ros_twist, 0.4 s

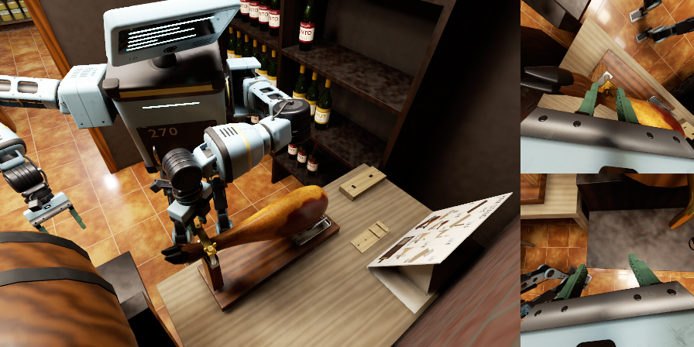R 338 -368 175, 42 32 -85, 61 -79 1, 75. L 477 46 309, -1 1 -100, -77 64 1, 32. Base. Camera 944 121 942, -70 14 -70, 19 98 1

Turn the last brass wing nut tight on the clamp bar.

right_twist: {linear: {x: 0.000, y: 0.000, z: 0.000}, angular: {x: 0.00, y: 0.00, z: 0.00}}
right_gripper: {position: 0.075}
left_twist: {linear: {x: 0.000, y: 0.000, z: 0.000}, angular: {x: 0.00, y: 0.01, z: 0.00}}
left_gripper: {position: 0.045}
cmd_vel: {linear: {x: 0.000, y: 0.000}, angular: {z: 0.000}}
